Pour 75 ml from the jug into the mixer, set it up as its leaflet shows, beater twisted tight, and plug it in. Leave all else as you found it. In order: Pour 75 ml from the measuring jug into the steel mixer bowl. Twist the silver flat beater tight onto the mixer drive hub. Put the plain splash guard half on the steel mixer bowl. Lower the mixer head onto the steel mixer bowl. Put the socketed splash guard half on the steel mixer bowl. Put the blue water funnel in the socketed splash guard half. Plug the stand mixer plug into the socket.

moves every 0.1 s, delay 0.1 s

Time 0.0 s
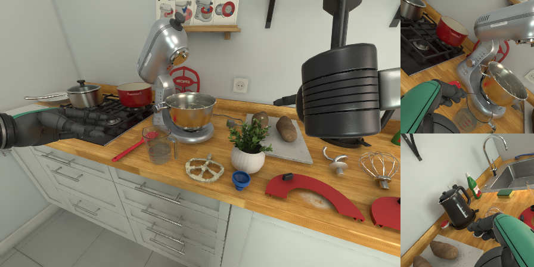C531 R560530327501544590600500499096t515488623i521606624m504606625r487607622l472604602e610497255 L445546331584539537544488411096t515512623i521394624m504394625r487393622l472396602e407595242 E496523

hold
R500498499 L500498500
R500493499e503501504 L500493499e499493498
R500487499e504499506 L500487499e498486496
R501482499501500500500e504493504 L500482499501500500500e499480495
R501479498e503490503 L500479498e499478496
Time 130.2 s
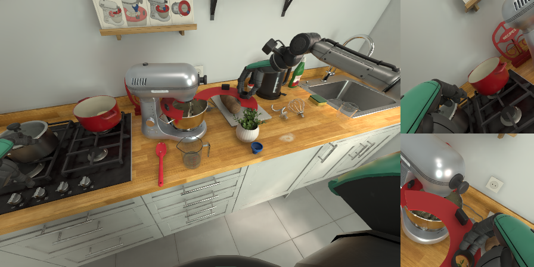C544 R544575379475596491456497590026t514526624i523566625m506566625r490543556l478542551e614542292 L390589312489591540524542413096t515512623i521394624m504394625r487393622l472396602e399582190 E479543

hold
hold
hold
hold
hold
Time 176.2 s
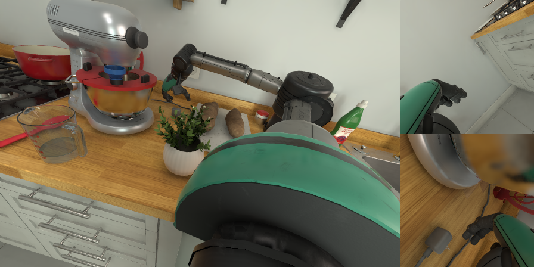C533 R492566409542574553409530529066t515506625i524587625m506587625r490540566l478539560e567522335 L383588195464591521579542455096t515512623i521394624m504394625r487393622l472396602e476588119 E434529

hold
hold
L499501500
hold
hold
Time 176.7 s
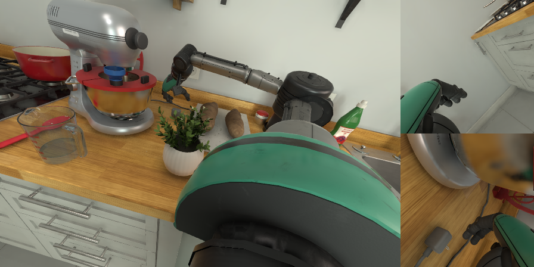C533 R492566409541574553409530529066t515506625i524587625m506587625r490540566l478539560e566522335 L383589195464591521579542455096t515512623i521394624m504394625r487393622l472396602e475589120 E434529

hold
hold
hold
R500500500
hold
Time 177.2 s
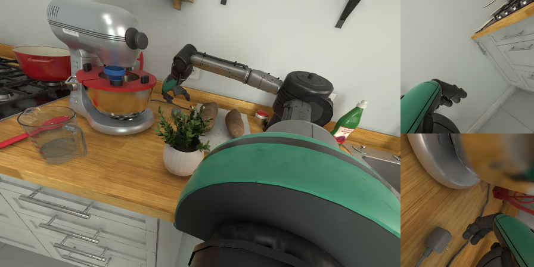C533 R492567409541574553409530529066t515506625i524587625m506587625r490540566l478539560e566522336 L383589195464591521579542455096t515512623i521394624m504394625r487393622l472396602e475589120 E434529

hold
hold
hold
R497510498t500504500i500496500m500496500
R494520496i499498500m500498500r500500499l501500499
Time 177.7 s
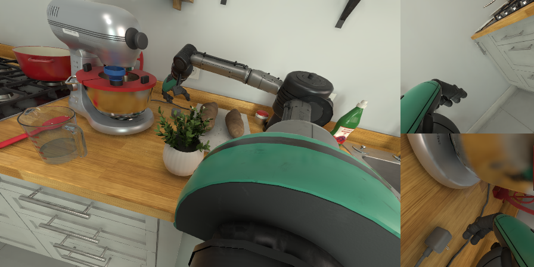C533 R492567409541574553409530529066t515506625i524587625m506587625r490540566l478539560e566522336 L383589195464591521579542455096t515512623i521394624m504394625r487393622l472396602e475589120 E434529

R494524496500500499500t500501500i500498500m500498500r499500500l501500500
R495522497t500504500i500496500m500496500
R497519498t500503500i500498500m500498500
R499515499t500501500m500498500
R500509499t500501500i500499500m500499500r501500500
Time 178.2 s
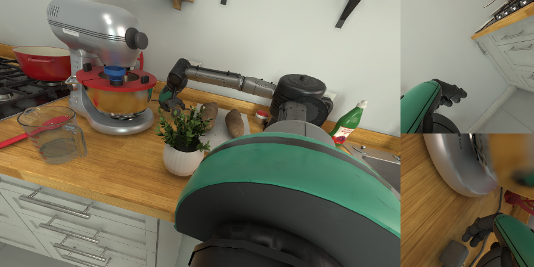C533 R490578407542573553409531529056t515511625i524582625m506582626r490540566l479539560e565524337 L383589195464591521579542455096t515512623i521394624m504394625r487393622l472396602e475589120 E434529

Rt500505500i500496500m500496500r501500499l500500499
Rt500501500i500499500m500499500r500501500l500499500
Rt500505500i500497500m500497500r500500499l500500499
Rt500499500i500501500m500501500r500500501l500500501
hold
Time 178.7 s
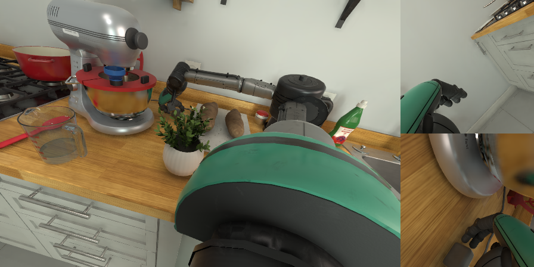C533 R490579407542573553409531529050t515515625i524579625m506579626r490540566l479539559e565524337 L383589195464591521579542455096t515512623i521394624m504394625r487393622l472396602e475589120 E434529

R500500500
R500502500
R500504500
R500505500
R500505500
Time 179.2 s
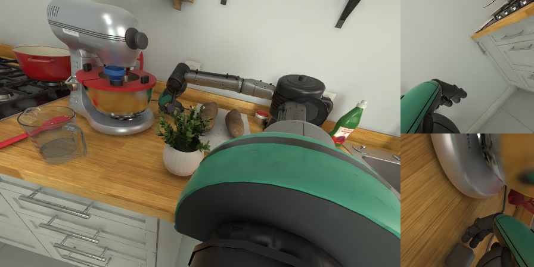C533 R490581407542573553409531529053t515513625i524580625m506581626r490540566l478539560e565524337 L383589195464591521579542455096t515512623i521394624m504394625r487393622l472396602e475589120 E434529

R500505500
R500500500
Ri501502500
Ri501502500
hold
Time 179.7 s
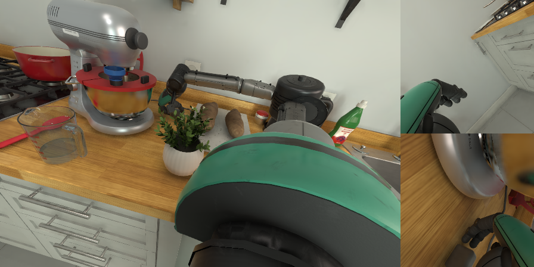C533 R490581407542574553409531529052t515513625i523580625m506581626r490540566l478539560e565524337 L383589195464591521579542455096t515512623i521394624m504394625r487393622l472396602e475589120 E434529

Ri501502500
Ri501502500
hold
hold
Rt500503500i500498501m500497500
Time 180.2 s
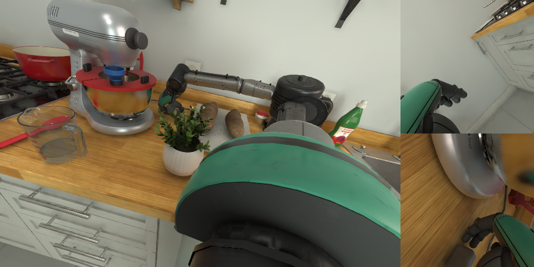C533 R490581407542573553409531529053t515513625i524580625m506581626r490540566l478539560e565524337 L383589195464591521579542455096t515512623i521394624m504394625r487393622l472396602e475589120 E434529

Rt500505500i500495501m500495500
Rt500505500i500495500m500495500
Rt500505500i500494500m500494500
Rt500504500i500494500m500494500
Rt500499500i500499500m500494500
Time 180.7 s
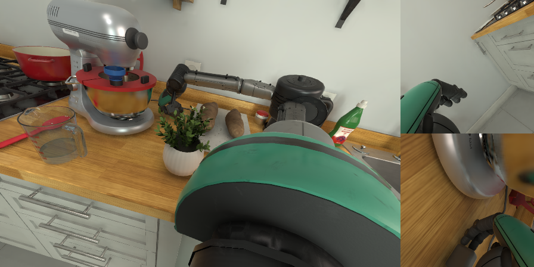C533 R490581407542574553409531529042t515518625i524575626m506574626r490540566l478539560e565524337 L383589195464591521579542455096t515512623i521394624m504394625r487393622l472396602e475589120 E434529

Rt500502499i500498499m500499499
Rt501514497i499493498m500495498r500500498l500500498
Rt502527494i499487497m500490496r500500497l501500497
Rt503533491i498483496m500485495
Rt503531491r500500497l501501497
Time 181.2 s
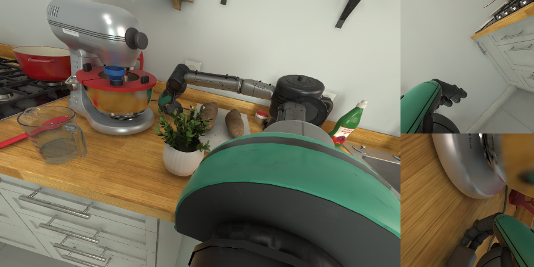C533 R490581407542574553409531529038t515520624i524573625m506572625r490540564l479539558e565524337 L383589195464591521579542455096t515512623i521394624m504394625r487393622l472396602e475589120 E434529

Ri498482496m499484495r500500497
Rr500500497l500500498
Rr500500497l500500498
hold
Rr500501497l500501498
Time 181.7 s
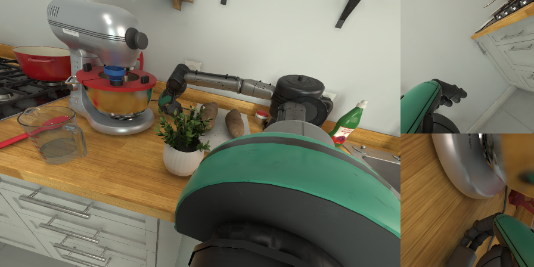C533 R490581407542574553409531529037t515520624i523573625m506571625r490540560l479540554e565524337 L383589195464591521579542455096t515512623i521394624m504394625r487393622l472396602e475589120 E434529

hold
Rl500501498
Rr499501498l500501498
hold
hold
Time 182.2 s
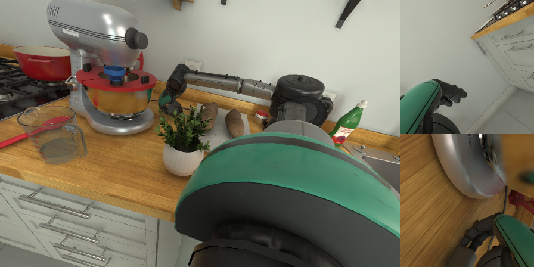C533 R490581407542574553409531529037t515521624i523573625m506571625r490541557l478541552e565524337 L383589195464591521579542455096t515512623i521394624m504394625r487393622l472396602e475589120 E434529

Rr500502499
hold
hold
R501492500
R502484501
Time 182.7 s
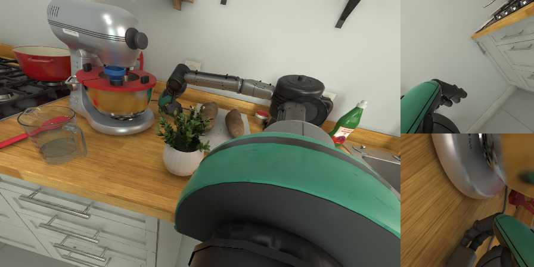C533 R490581407542574553409531529037t515521624i523573626m506571625r490543556l478542551e565524337 L383589195464591521579542455096t515512623i521394624m504394625r487393622l472396602e475589120 E434529

R503476503
R506470504
R508463506
R509459508501501500500
R506458510502501503500
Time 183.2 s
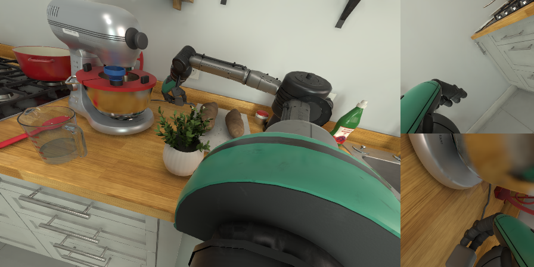C533 R493563410542573553409531529037t515521624i523573626m506571625r490543556l478542551e566522336 L383589195464591521579542455096t515512623i521394624m504394625r487393622l472396602e475589120 E434529

R503460511504500507500
R498467510506500512500
R494475510508500515500
R493480510509500518500
R493481511508500519500
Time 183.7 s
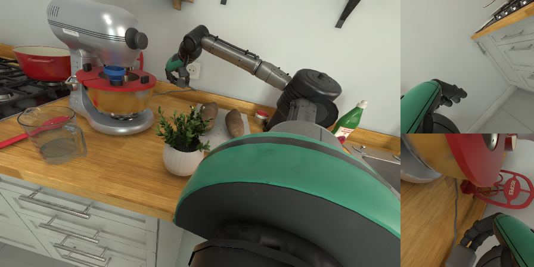C533 R491548416528575560406510531037t515521624i523573626m506571625r490543556l478542551e568521334 L383589195464591521579542455096t515512623i521394624m504394625r487393622l472396602e475589120 E434529

R495482511507500519500
R497484510506500519500
R499485510506500520500
R500486509505500520500
R502487509504499520500
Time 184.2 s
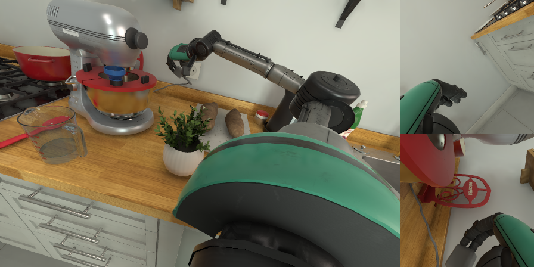C533 R488540422501573569409472531037t515521624i523573626m506571626r490543556l478542551e574520330 L383589195464591521579542455096t515512623i521394624m504394625r487393622l472396602e475589120 E434529

R503488509503499520500
R505489510503499520500
R507491510503499520500
R508492509502499520500
R509493509502498520500
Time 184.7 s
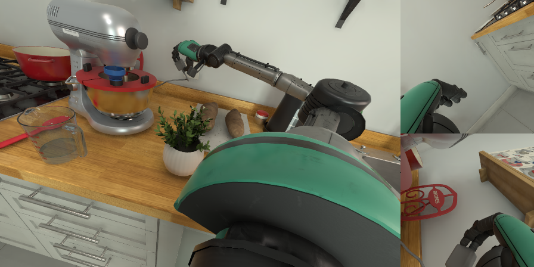C533 R489534427475565572425440528037t515521624i523573626m506571626r490543556l478542551e579522327 L383589195464591521579542455096t515512623i521394624m504394625r487393622l472396602e475589120 E434529

R511495509502498520500t502531491m500485494
R513496509502498520500
R514497508502498520500
R516498509502498520500
R516499508502497519500
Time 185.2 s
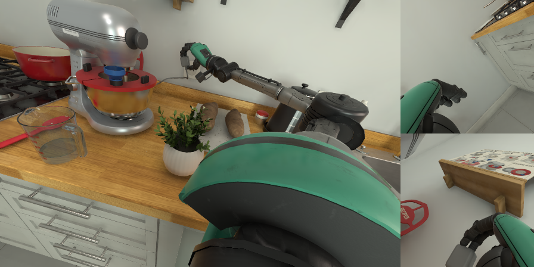C533 R494531431451548572452416523037t514520624i524572626m506571625r490543556l478542551e582528326 L383589195464591521579542455096t515512623i521394624m504394625r487393622l472396602e475589120 E434529

R515500506501498516500
R511500505501498512500
R508500503501499508500
R504501502501500504500
hold
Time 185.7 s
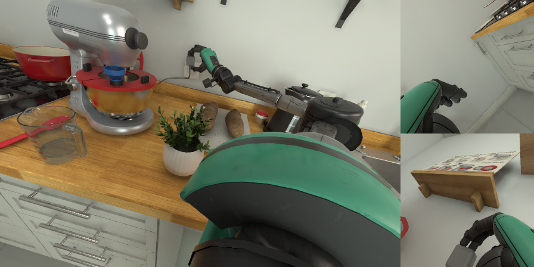C533 R500530434439534571472406520037t514520624i524572626m506571625r490543556l478542551e582530326 L383589195464591521579542455096t515512623i521394624m504394625r487393622l472396602e475589120 E434529

hold
hold
R500499499
hold
hold
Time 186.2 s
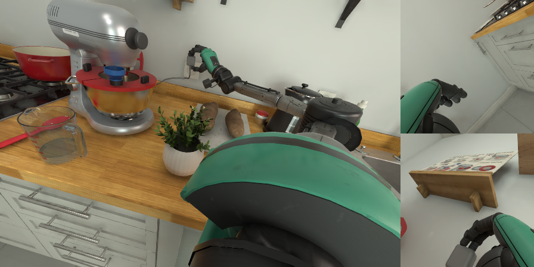C533 R500530434439533572472406520037t514520624i524572626m506571625r490543556l478542551e582531326 L383589195464591521579542455096t515512623i521394624m504394625r487393622l472396602e475589120 E434529

hold
hold
Rt504531491
hold
hold
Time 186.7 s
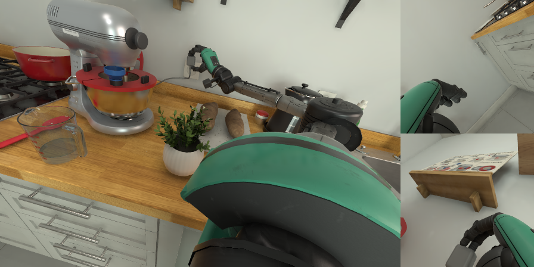C533 R500530434439533572472406520037t514520624i524572626m506571625r490543556l478542551e582531326 L383589195464591521579542455096t515512623i521394624m504394625r487393622l472396602e475589120 E434529

R500506509500500502500
R501513517499500503500
R500517522
R500516522500500502500
R499514519
